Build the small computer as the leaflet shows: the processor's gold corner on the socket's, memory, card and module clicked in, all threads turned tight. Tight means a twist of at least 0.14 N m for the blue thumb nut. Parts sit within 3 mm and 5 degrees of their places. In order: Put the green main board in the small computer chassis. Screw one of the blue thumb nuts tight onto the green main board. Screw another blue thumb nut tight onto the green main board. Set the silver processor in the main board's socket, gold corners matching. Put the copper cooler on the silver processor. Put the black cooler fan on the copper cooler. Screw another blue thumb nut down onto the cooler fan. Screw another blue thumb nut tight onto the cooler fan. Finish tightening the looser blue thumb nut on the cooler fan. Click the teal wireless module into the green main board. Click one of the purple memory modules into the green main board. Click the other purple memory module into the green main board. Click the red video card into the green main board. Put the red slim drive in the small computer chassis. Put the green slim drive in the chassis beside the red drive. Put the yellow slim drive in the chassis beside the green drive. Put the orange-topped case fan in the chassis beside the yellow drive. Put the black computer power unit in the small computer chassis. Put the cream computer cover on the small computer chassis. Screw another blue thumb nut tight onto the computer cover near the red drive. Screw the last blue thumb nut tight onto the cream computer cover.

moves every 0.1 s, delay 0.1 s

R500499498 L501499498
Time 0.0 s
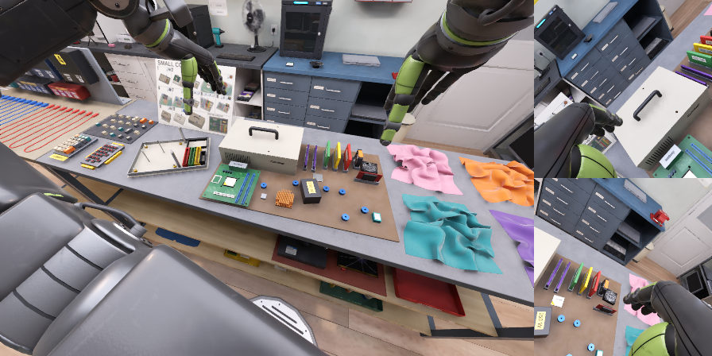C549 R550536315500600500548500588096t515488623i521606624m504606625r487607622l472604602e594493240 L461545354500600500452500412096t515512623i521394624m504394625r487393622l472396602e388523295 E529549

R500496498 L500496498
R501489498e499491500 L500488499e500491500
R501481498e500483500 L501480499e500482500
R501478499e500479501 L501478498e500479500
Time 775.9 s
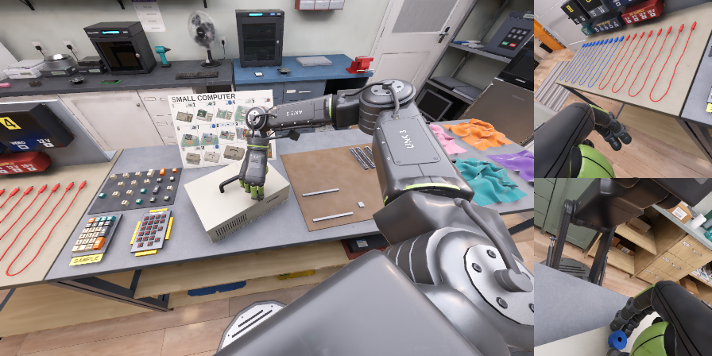C548 R493612335501600500482500402016t515527624i524559627m507559626r490540566l478540559e559541335 L357585243500600500589500455040t515480624i523426626m506426625r490460566l479461560e385559159 E472548

R501499501500503500500t502513497i499494497m499496497r500500498l501500498
R501499501500513500500t502517496i498491497m499494496r500500497
R501499500500525501500l501500497
R501499500500537501500i498490497r500500497
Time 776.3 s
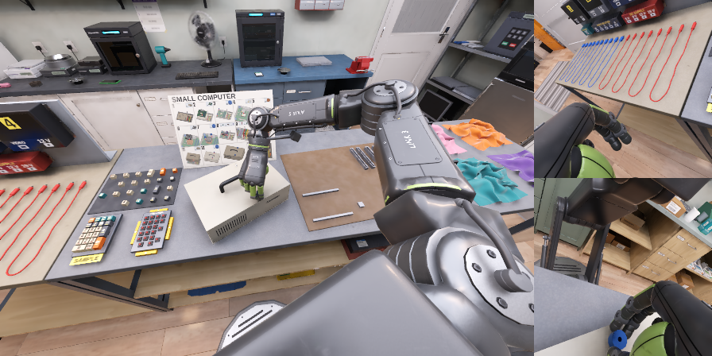C548 R493612335501600499468500405013t515530624i524559626m506559625r490540564l479540558e564541334 L357585243500600500589500455040t515480624i523426626m506426625r490460566l479461560e385559159 E472548

R501499500500543500500r500500497l501500498
R501499500500541500500t502516495i498489496m500493496l500500498
R501499500500535501500r500500497l500500498
R501499500500520501500m500492496l500500498
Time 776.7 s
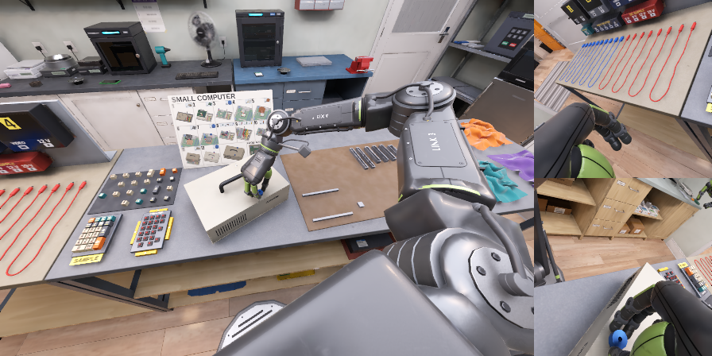C548 R493612335501600499420500440013t513530624i525558626m506559625r490540561l479540555e577539329 L357585243500600500589500455040t515480624i523426626m506426625r490460566l479461560e385559159 E472548

Rt504516495r500501497l500501498
hold
hold
Rt503508498i498495498m500496498
R501499500501497500500t499500500i500499500m499500500r500499501l500499501
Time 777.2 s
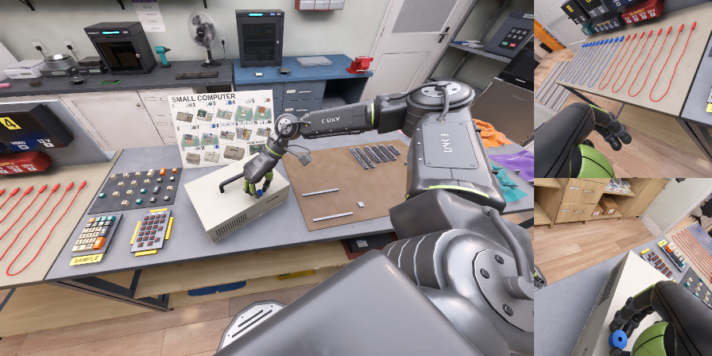C548 R493612335500600499414500449013t513530624i525558626m507559625r490541558l478541553e579539329 L357585244500600500589500455040t515480624i523426626m506426625r490460566l479461560e385559159 E472548

R501499500501486500500t500498500i500502500m500502500
R501499500500474500500t500496500i500504500m500504500
R502499500500461500500t501494500i501511500m500507500r500500502l500500502e470502512
R502500499500453500500t501497500i500510499l501499502
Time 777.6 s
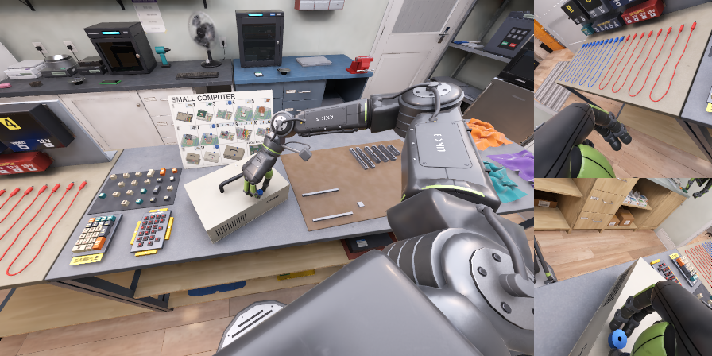C548 R493612336500600500432500427020t513527624i525562626m507563625r490540559l478540553e570540332 L357585244500600500589500455040t515480624i523426626m506426625r490460566l479461560e385559159 E472548

R501499498500456499500t502500500i499505499r500500502l501499503
R501499498500463499500r500500502l501499503
R501499498500478500500i499498500r500500502l500500502
Rr500500502l500500502
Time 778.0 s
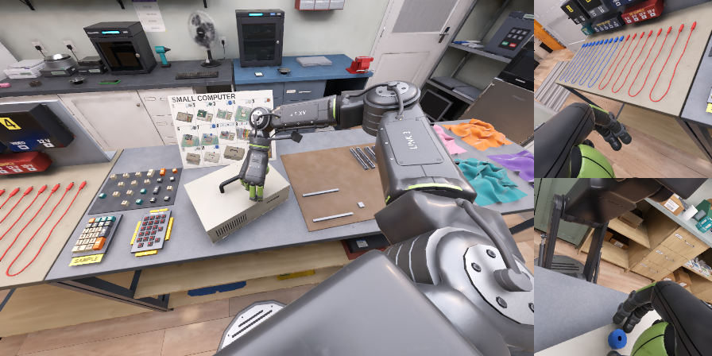C548 R493612335500600500486500401027t515526624i524569625m506568625r490540562l479539557e558541335 L357585243500600500589500455040t515480624i523426626m506426625r490460566l479461560e385559158 E472548

Rr500500502
Rr500500502l500500502
Rt500504500i499496500m500495500r500500503
R501499500
